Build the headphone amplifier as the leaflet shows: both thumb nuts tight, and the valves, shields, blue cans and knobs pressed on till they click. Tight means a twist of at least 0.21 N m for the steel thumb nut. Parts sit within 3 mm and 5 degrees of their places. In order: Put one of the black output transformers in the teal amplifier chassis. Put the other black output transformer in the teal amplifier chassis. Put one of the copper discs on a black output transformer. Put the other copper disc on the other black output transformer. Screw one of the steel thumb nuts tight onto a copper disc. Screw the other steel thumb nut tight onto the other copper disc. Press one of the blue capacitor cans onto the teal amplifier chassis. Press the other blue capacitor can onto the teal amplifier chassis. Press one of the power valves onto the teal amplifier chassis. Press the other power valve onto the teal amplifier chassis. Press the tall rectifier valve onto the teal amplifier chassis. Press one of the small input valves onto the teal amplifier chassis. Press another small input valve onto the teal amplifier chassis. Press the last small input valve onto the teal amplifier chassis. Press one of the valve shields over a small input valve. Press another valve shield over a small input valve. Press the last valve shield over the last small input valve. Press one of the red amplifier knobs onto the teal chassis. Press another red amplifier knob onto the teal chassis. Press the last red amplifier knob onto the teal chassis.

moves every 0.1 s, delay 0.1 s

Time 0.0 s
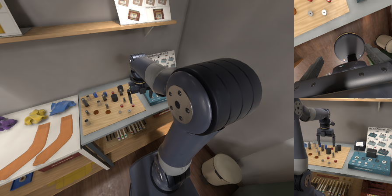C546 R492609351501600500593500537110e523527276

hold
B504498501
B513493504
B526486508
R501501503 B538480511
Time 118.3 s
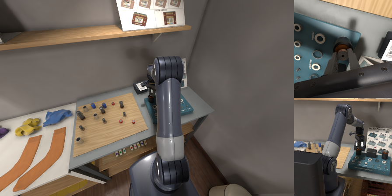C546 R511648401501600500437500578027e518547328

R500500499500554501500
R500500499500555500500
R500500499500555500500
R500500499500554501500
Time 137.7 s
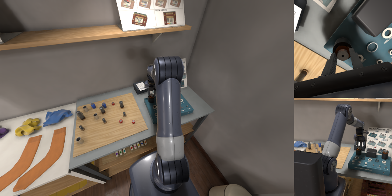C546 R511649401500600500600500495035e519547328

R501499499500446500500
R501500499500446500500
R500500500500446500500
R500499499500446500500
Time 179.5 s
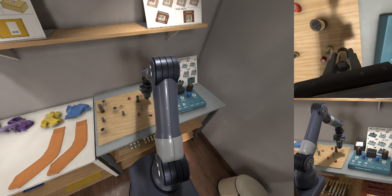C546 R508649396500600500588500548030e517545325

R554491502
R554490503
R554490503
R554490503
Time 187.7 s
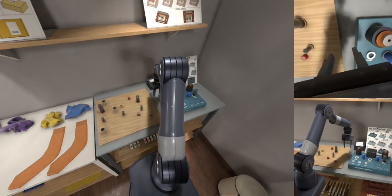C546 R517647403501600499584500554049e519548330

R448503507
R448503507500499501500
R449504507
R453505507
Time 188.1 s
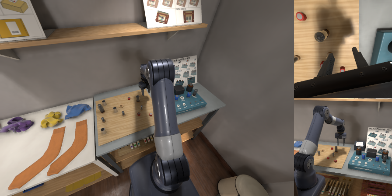C546 R496649406501600499583500555049e512552332

R465508505500499500500
R480512502
R491510501
hold
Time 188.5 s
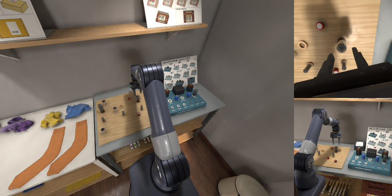C546 R481653408501600499583500556049e503559336

hold
hold
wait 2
R503499499
hold
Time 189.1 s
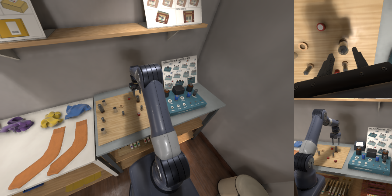C546 R480654409500600499583500556049e503558336

hold
hold
R500507499
R500515498
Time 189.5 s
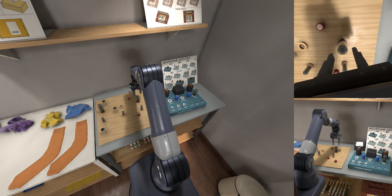C546 R481654409500600499583500556049e503559337

R500522498
R500525499
R501526499
R501526499
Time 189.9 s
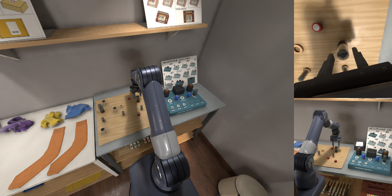C546 R480664408501600499583500556049e502563340

R501521499
R501516499
R501508499
hold
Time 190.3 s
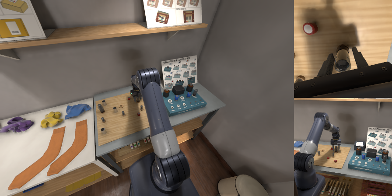C546 R481673408501600499583500556049e501567342

hold
R500499500501500500470
hold
hold
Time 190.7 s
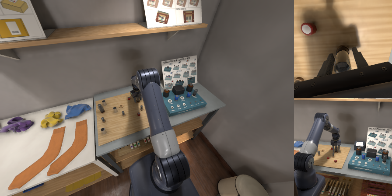C546 R480673408501600500583500556042e501566342

hold
hold
hold
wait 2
R501490499
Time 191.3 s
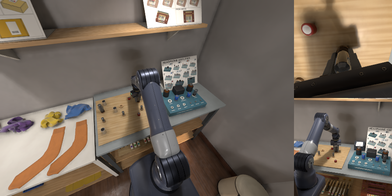C546 R480673408501600500583500556030e501566342

R504480498
R516474497
R530473496499501500500
R542477494499502500500
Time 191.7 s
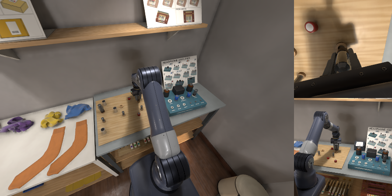C546 R485665408500600500583500556030e506560338

R548483493500502500500
R550487493500502500500
R550488493500502500500
R550488492
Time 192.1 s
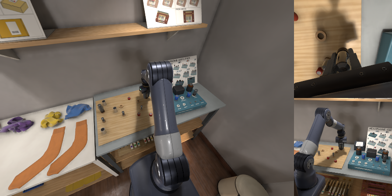C546 R505658405500600499585500553030e517553334

R550487492500502499500
R550487493
R549488493500502500500
R550490492500502500500
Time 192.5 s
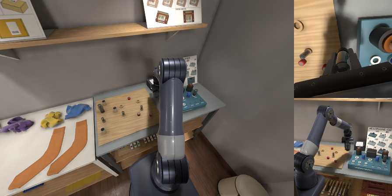C546 R527653402500600500586500551030e527549330

R549494492
R545502494500502499500
R537511495
R523517497
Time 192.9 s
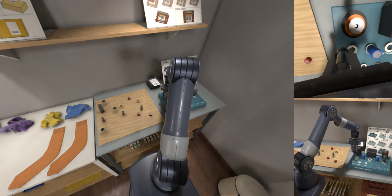C546 R547652399500600499587500549030e535549329

R509517498
R502510499
R500503499
hold
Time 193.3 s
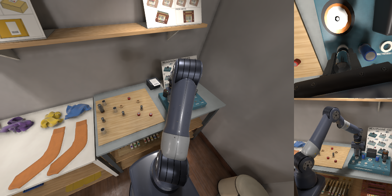C546 R552658399500600499587500549030e537551331

hold
hold
R500499499
hold
R499499499
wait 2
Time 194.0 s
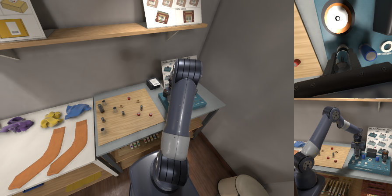C546 R551658399500600499587500549030e537551331

hold
R500500499
R501502499
R501504499
R500505499
R500505499
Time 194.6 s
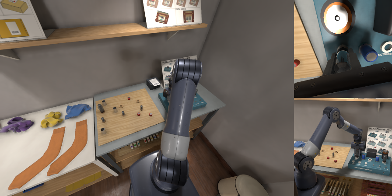C546 R551660399500600499587500549030e537551332

R500505499
R500506499
R500508500
R500510500
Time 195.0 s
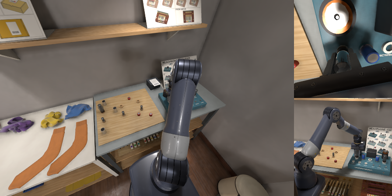C546 R551661399501600500587500549030e537552333

R500511500
R500513500
R500513500
R500500500
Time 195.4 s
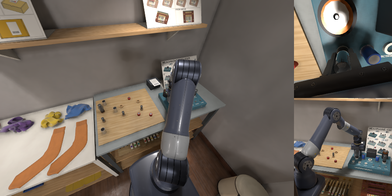C546 R551662399500600500587500549030e537552334

hold
hold
hold
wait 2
R500500500500500500512
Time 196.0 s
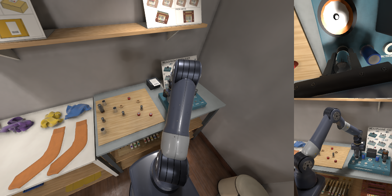C546 R551662399500600499587500549030e537552333

hold
hold
R500499499
R500494499
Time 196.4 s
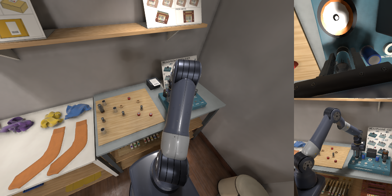C546 R551662399500600499587500549042e537552333

R500485499
R500474499
R500466499
R494463498500500500516
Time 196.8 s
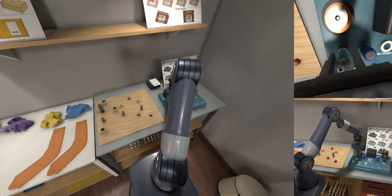C546 R551654399500600499587500549042e536548329

R485465497
R472473495
R458486493
R449496492500499500500
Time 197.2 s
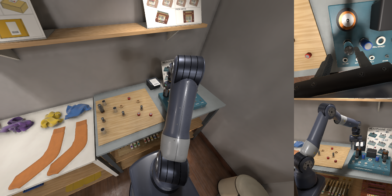C546 R542641397501600500587500549058e530543323

R447500492
R448501492500499501500
R447501491
R447501491500499501500
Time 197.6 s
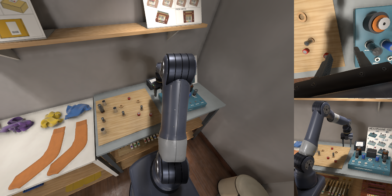C546 R519641394500600500587500550058e521541320

R448501492
R448501492500499500500
R448501492500498500500
R448501492
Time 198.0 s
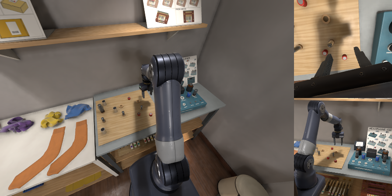C546 R496642391501600500586499551058e512542319

R448501492500499501500
R448501492
R448500491500499501500
R448500491
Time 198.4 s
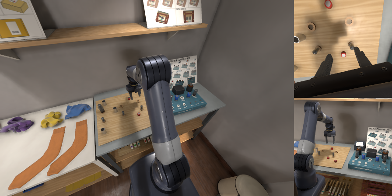C546 R476642388501600500585499552058e504543319

R448501492500499501500
R449501492
R449501492500499500500
R449501492
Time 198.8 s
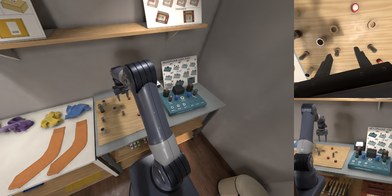C546 R450643384501600500585500553058e491549320

R448501492500499501500
R448500492500498501500
R449500492
R450502491
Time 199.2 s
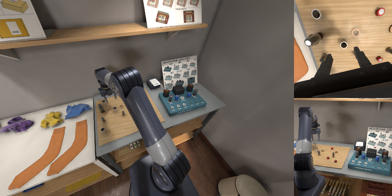C546 R430643382501600500584499555058e481556321

R453503492500499501500
R463505494
R477510496
R489509498
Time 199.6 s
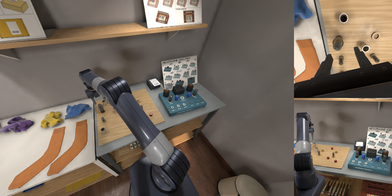C546 R408646378501600500583500556058e468569322

R497504499
hold
hold
hold
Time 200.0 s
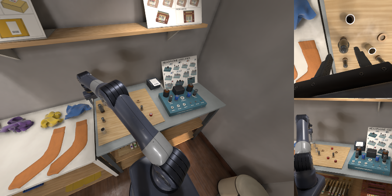C546 R406648378500600500583500556058e467570322

hold
hold
R503499500
hold
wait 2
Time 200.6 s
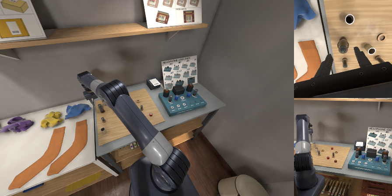C546 R407648378500600500583500556058e468570323

R502506500
R502514501
R502521501
R501525500
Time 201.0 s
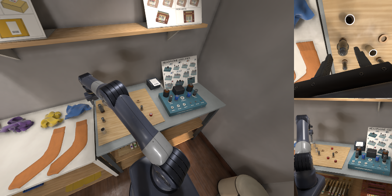C546 R407652379500600500583500556058e467571323

R501526500
R501526499
R502521499
R501515499
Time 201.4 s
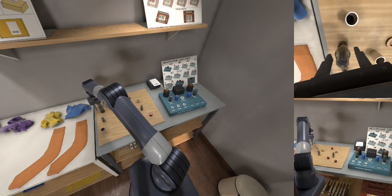C546 R407664379500600500583500556058e465576325

R501508500
hold
hold
R501499499500500500470
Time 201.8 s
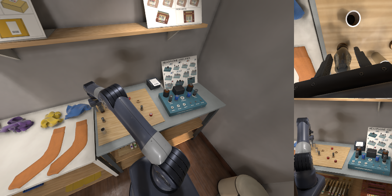C546 R407667379500600500583500556058e465577325

R501499499
hold
hold
hold
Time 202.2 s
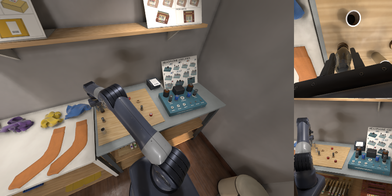C546 R407667379500600500583500556039e465577325

hold
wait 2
R502488500
R504476500
R512465500
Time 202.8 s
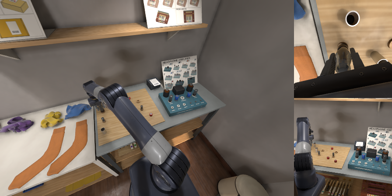C546 R407662379500600500583500556038e466575325

R522460501
R535462503
R545470503
R551478504500501500500
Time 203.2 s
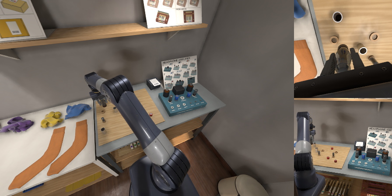C546 R421647380500600500583500556038e476561322

R553483504
R555487504500501499500
R556489504
R556491505500501500500
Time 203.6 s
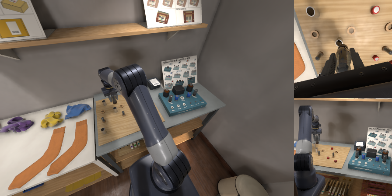C546 R441642382500600500584500555038e486551320

R556491504
R555491504500501499500
R556491504500501499500
R555492505
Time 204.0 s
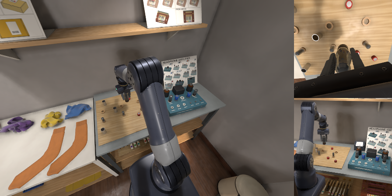C546 R468638384500600500584500554038e502542316

R555492505500501500500
R555491505
R555491505500501499500
R555492505
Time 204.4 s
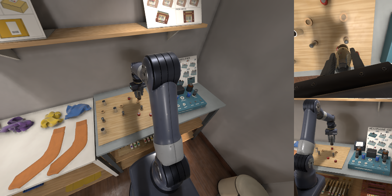C546 R492635386500600500585500553038e513538314

R555492506500501499500
R555492506
R555492507500501500500
R554492508
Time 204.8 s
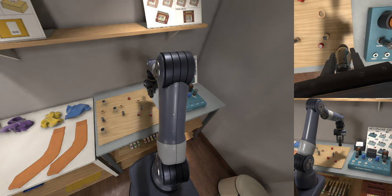C546 R513632389500600499586500552038e519537313

R554492509500501499500
R553492510
R553492511
R553492513500501500500
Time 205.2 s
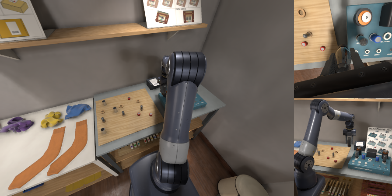C546 R539628394500600499586500551038e530539316

R553492515
R553494516
R551497517501501499500
R550506518
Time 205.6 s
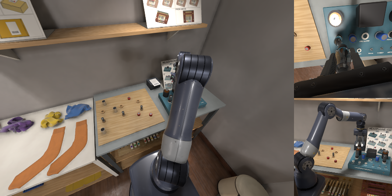C546 R562626401500600499587501550038e540545323

R546515517500501499500
R537526513
R526533509
R516538506
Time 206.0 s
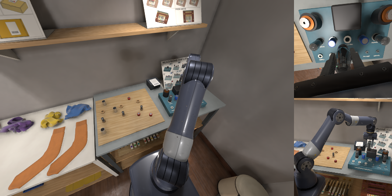C546 R579637407500600499587501549038e549555332

R509539503
R504534500
R501523499
R499512499
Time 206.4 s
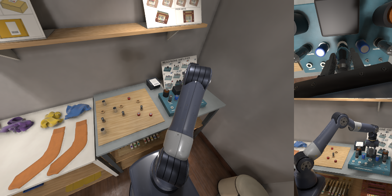C546 R582651408500600499587500549038e551560336

hold
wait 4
R499499499
hold
R499499499
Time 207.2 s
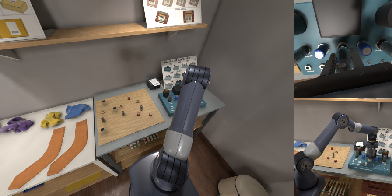C546 R581652408500600499587500549038e551560336

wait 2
R499500499
R499502499
R499504499
R499505499
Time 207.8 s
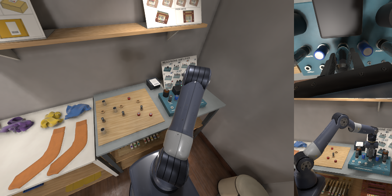C546 R581653408501600499587500549038e551561337

R500505499
R500505499
R500506499
R500508499
